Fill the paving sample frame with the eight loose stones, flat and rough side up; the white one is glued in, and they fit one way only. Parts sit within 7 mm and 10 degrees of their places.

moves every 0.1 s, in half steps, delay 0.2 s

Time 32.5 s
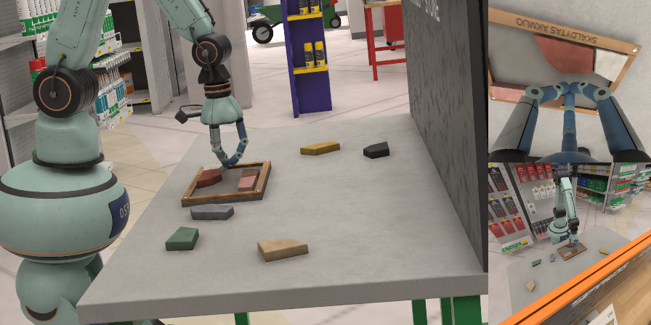C514 R478610696500600500541500591000t500491645i506504645m493504645e430476710

R500526500t500499501i500501501m499501501
R500522500t500502499i496498498m503498498
R500516500t500506497i492495495m508496495
R496508500t500500501i499500500m500501500
R492502499t500503499i496498498m504498499
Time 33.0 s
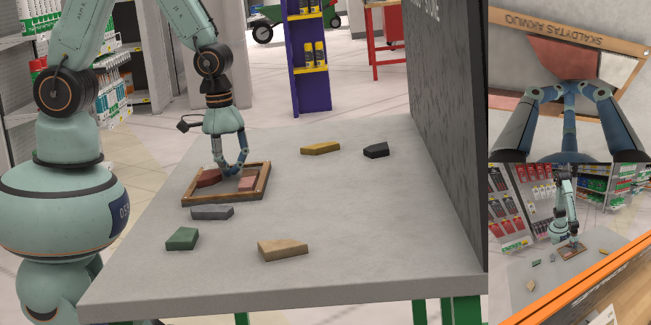C514 R478616696500600500541500591000t500492645i506504645m493504645e435478709

R492500499t500506497i492496495m507496496
R492500499t500499500i502501501m499501501
Rt500498501
hold
R502496500
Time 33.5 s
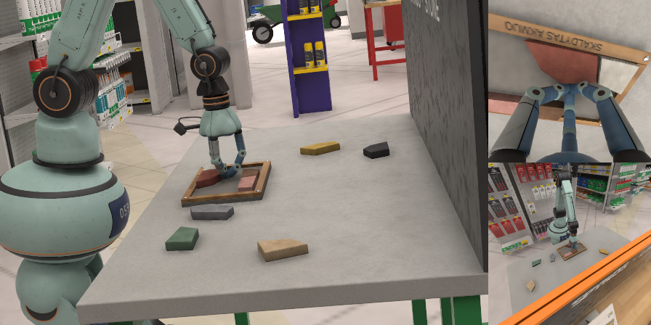C514 R476617696500600500541500591000t500491646i506504645m492504645e435478708

R504490500
R504482500
R500478500
R492476499
R484476498t500494500i506503500m494503500
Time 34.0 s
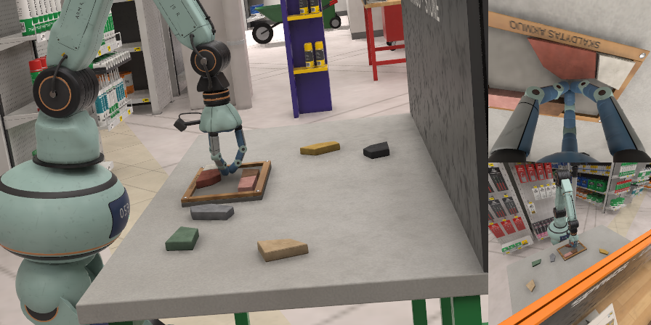C514 R477614696500600500541500591003t500490647i508505646m492505646e433477709

R470480499t500482500i516509500m484509500
R460482498t500472500i526515500m475515500
R462488496t500477500i524514500m476514500
R470494497t500483499m483510500
R484498498t500492500
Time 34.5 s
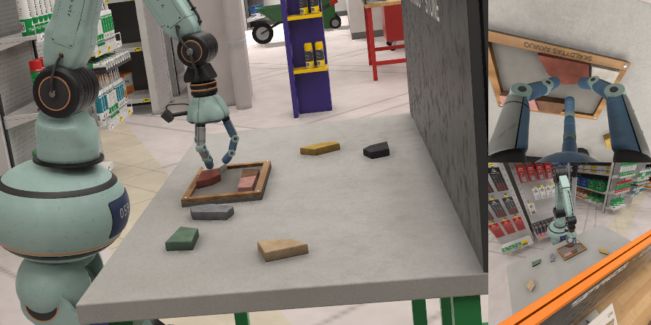C514 R470608696500600500541500591043t500469647i525515647m475515646e424473711

R496500500i503502500
Rt500498500
hold
R500500498t500497500i503502500m498501500
R499500486
R501500470t500495500i504502500m496502500
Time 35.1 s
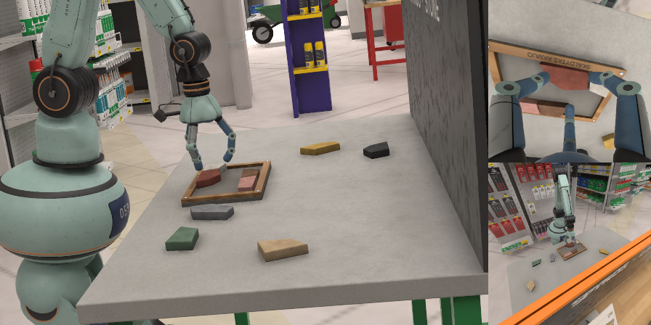C514 R467608695500600500541500591070t500457646i537521646m463522646e421472711

R502500442498500500500
R503502414
R503502392
R503502376
R504504370
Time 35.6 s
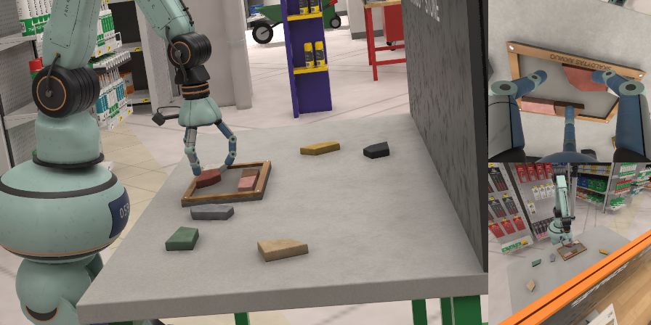C514 R467608683500600500541500591079t500452646i541523646m459524646e423473707

R503506372498500502500
R502508384
R502510402
R501508432
R500504458
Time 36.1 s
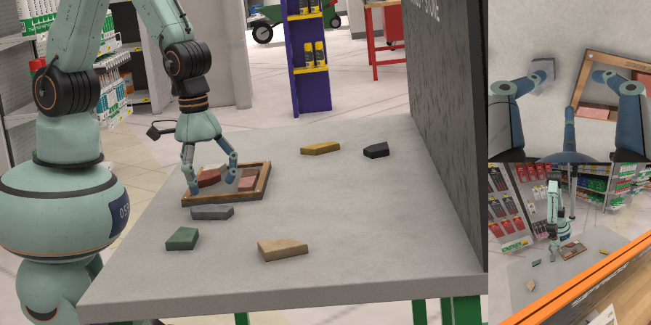C514 R467609652500600501541499591079t500452646i541523646m459524646e430480691

R500502482
R500502496
hold
hold
R504504500
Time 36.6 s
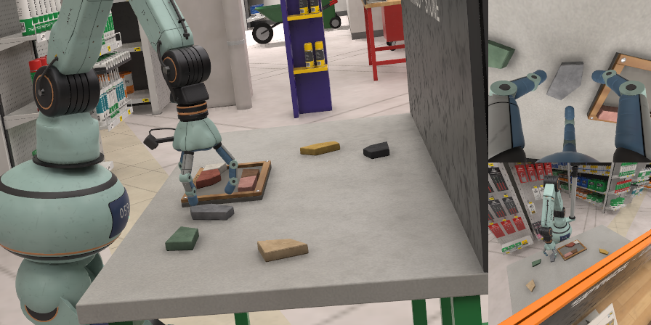C514 R467610639500600500541500591079t500452646i541523646m459524646e432483685

R506510503500498500500
R506518503500496498500
R506524503500496498500
R504526500
R502526500t500504500i497499500m503498500
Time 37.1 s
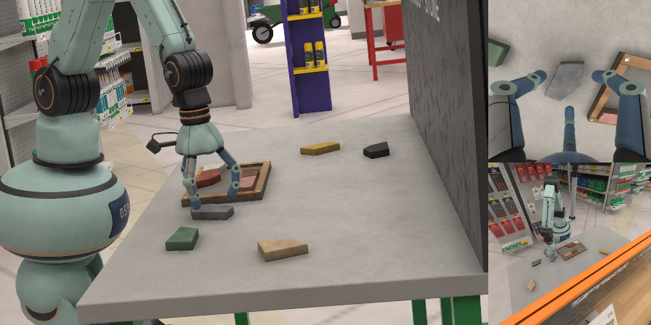C514 R468613639500600500540500592079t500452646i541523646m459524646e433484685

R502520500i495497500m505497500
R500512500i498499500m503498500
R500504500t500504500i496497500m504498500
Rt500501500i501500500m500500501
R500500500
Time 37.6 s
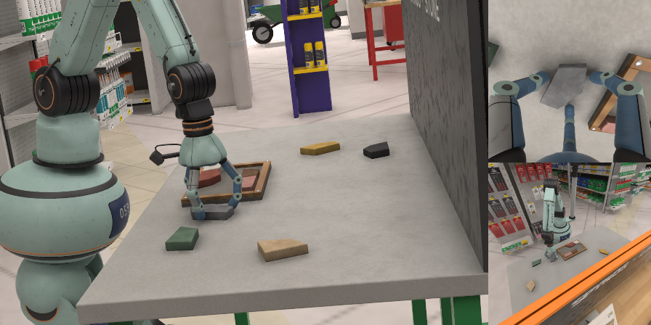C514 R469618639500600500539500592072t500455646i538522646m462522646e436487682

Rt500506500i495497500m505497500
Rt500512500i490494500m511494500
Rt500512500i490494500
Rt500501500i499500500m501500500
Rt500502498i496498498m503497498
R500502500t500507497i491494496m507494496
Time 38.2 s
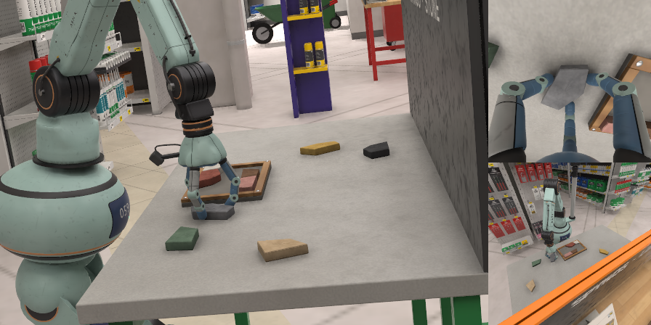C514 R469618639500600500539500592056t500463647i532519647m470519647e436487682

Rt500510497i489493496m510493496
Ri491493497m508494497
Rt500511498i491492498m509493498
Rm508493498
hold
R500498500
R500490500t500511497i492491497m507492497
R500478502500500502500
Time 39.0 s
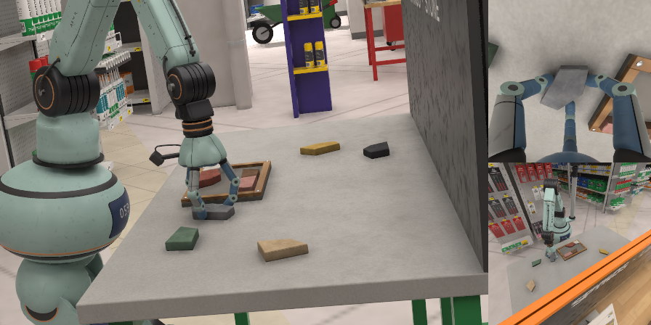C514 R469619639500600500539500592053t500463646i529518646m472518646e436487682

R499464508500508502500
R500456518500520500500
R498460536500538500500i493490497m506492498
R496474554502554500500
R499486570502570500500
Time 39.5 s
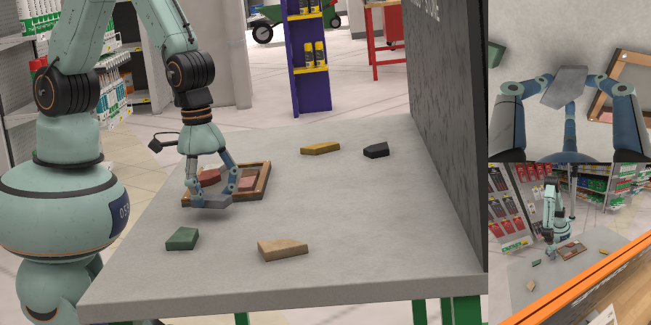C514 R469612641500600499546501589053t500463647i529518646m472517646e433483686

R498496578500578500500
R497502582500584500500m504492498
R496504580502584498500
R497506570502574498500
R498508558502562500500
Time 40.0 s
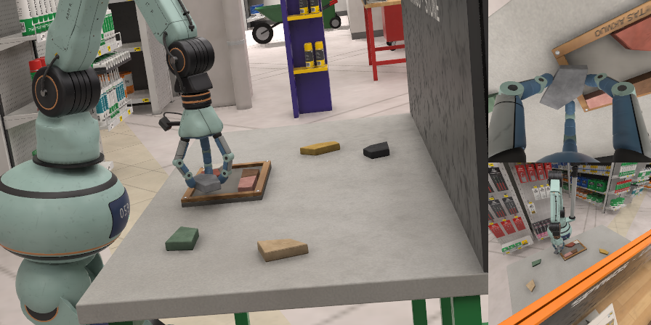C514 R468608660499600499591501541053t500463647i529517646m473517646e429477697

R498508542502544500500
R499506526500526500500
R499502512500512500500i494490497m504492498
hold
hold
